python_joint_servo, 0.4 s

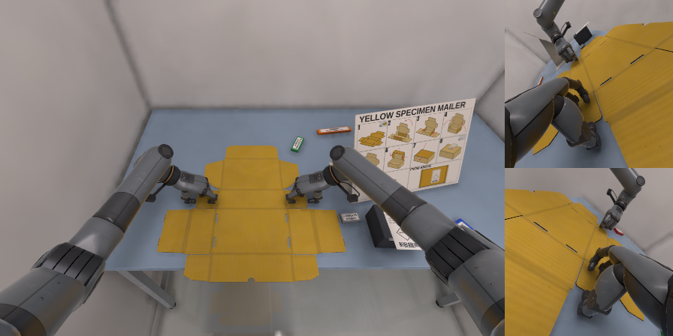R joints 35 34 -39 62 93 -64 -81, 573 -167 782, 1 12 -99, 5 99 12, 25, tips 17 18 107, 27 75 109, 6 44 75, -13 41 67. L joints 29 23 -19 61 75 -75 -84, 572 172 782, 1 -13 -99, -4 99 -13, 24, tips 19 -18 107, 26 -74 109, 6 -44 75, -13 -40 67. Torso joints 743. Base. Head 0 50. Camera 128 0 1493, 64 0 -77, 0 -100 0
right.servo_j([0.604, 0.588, -0.679, 1.090, 1.630, -1.120, -1.419])
right.gripper.move(0.025)
right.move_thumb(0.017, 0.018, 0.107)
right.move_index(0.027, 0.075, 0.109)
right.move_middle(0.006, 0.044, 0.075)
right.move_ring(-0.013, 0.041, 0.067)
left.servo_j([0.512, 0.400, -0.324, 1.061, 1.307, -1.317, -1.464])
left.gripper.move(0.024)
left.move_thumb(0.019, -0.018, 0.107)
left.move_index(0.026, -0.074, 0.109)
left.move_middle(0.006, -0.044, 0.075)
left.move_ring(-0.013, -0.040, 0.067)
torso.move(0.743)
base.move(0.000, 0.000, 0.000)
head.move(0.001, 0.872)

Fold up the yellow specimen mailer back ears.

right.servo_j([0.646, 0.540, -0.691, 1.016, 1.631, -1.146, -1.465])
right.gripper.move(0.026)
right.move_thumb(0.017, 0.017, 0.108)
left.servo_j([0.561, 0.373, -0.344, 0.990, 1.312, -1.327, -1.505])
left.gripper.move(0.025)
left.move_thumb(0.018, -0.018, 0.107)
left.move_index(0.027, -0.074, 0.109)
left.move_ring(-0.013, -0.040, 0.066)
